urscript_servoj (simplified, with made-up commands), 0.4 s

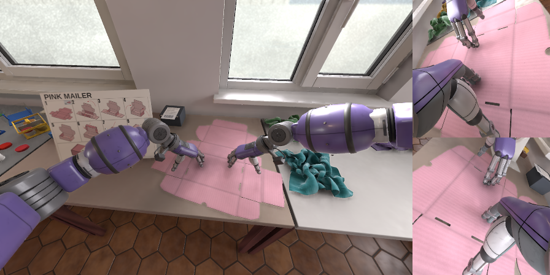R joints -55 137 49 95 113 -28 -34, 504 -156 825, -4 -12 -99, 38 92 -13, 96, tips 15 -12 123, 21 106 124, 4 105 125, -13 107 122. L joints 80 36 -64 92 73 -65 -26, 511 78 825, -3 12 -99, -31 94 13, 96, tips 15 12 123, 21 -106 124, 5 -107 125, -13 -107 122. Torso joints 420. Base. Head 0 43. Camera 173 0 1307, 73 0 -68, 0 -100 0
right: servoj([-0.9625, 2.3856, 0.8606, 1.6624, 1.9678, -0.4817, -0.5983])
right: rq_move(0)
right: set_thumb([0.015, -0.012, 0.123])
right: set_index([0.021, 0.106, 0.124])
right: set_middle([0.004, 0.105, 0.125])
right: set_ring([-0.013, 0.107, 0.122])
left: servoj([1.3986, 0.6314, -1.1230, 1.6013, 1.2824, -1.1371, -0.4597])
left: rq_move(0)
left: set_thumb([0.015, 0.012, 0.123])
left: set_index([0.021, -0.106, 0.124])
left: set_middle([0.005, -0.107, 0.125])
left: set_ring([-0.013, -0.107, 0.122])
set_torso([0.420])
set_base([0.000, 0.000, 0.0000])
set_head([0.0018, 0.7520])

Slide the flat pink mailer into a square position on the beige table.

right: servoj([-0.9479, 2.4698, 0.8343, 1.6857, 1.9256, -0.4502, -0.5016])
right: set_middle([0.005, 0.106, 0.126])
left: servoj([1.3617, 0.7318, -1.1005, 1.6714, 1.3016, -1.1357, -0.4572])
left: set_middle([0.005, -0.104, 0.126])
set_base([0.000, 0.000, 0.0001])
